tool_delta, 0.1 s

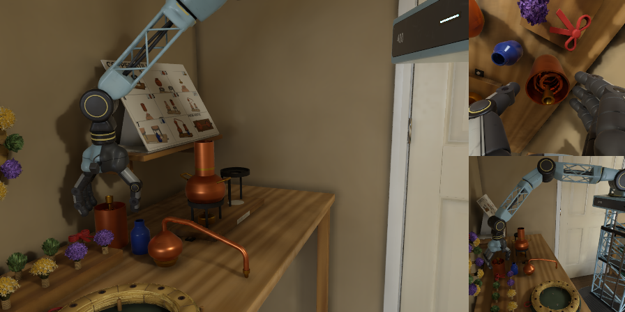R -342 313 1019, -2 99 14, -100 -3 3, 103, tips 0 -65 176, 30 61 178, 0 62 178, -30 61 178. Camera 1227, 0 18 98, 100 2 0

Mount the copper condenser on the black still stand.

R503499519500500500498t500502500i500499500m500499500r500500500
